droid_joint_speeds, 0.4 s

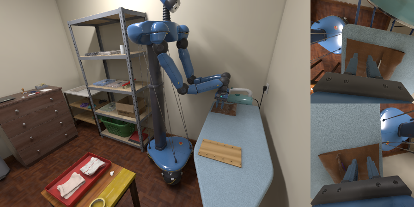R joints -26 20 84 3 -107 -64, 496 1 926, -6 3 -100, -100 -2 6, 29. L joints -9 12 96 3 -110 -79, 493 144 926, -4 -4 -100, 100 3 -5, 28. Torso joints 770. Base. Camera 617 -1171 1476, -50 76 -41, 85 52 -8

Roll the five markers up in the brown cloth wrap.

[-0.02, -0.15, 0.07, -0.10, 0.15, -0.02, 0.83, -0.01, -0.12, 0.01, -0.09, 0.16, -0.03, 0.82, 0.000, 0.000, 0.000, 0.000]
